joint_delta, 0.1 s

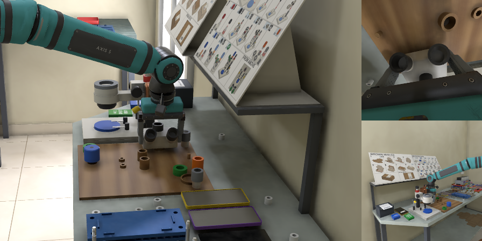R joints -1 7 104 8 66 -75, 718 38 46, 4 13 -99, -95 30 0, 100. Camera 51 -1216 637, 47 81 -35, 87 -49 4

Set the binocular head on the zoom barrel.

R499491486500524517490
